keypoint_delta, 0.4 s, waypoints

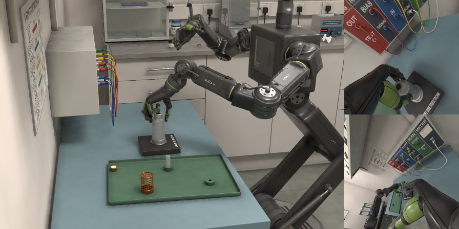R 73 374 1922, 30 6 -95, -92 27 -28, 96, tips 15 -12 123, 21 106 124, 4 106 125, -13 107 122, -28 104 102. L -53 602 1537, 0 100 -1, 99 0 -16, 37, tips 24 -19 124, 25 -71 125, 4 -71 125, -10 -41 59, -21 -40 54. Base. Camera 1519, 0 36 93, 100 0 0

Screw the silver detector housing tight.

R500500501 L500500501488500501513500497t499501500i501500500m500499500r500499499l500499499 B500500500
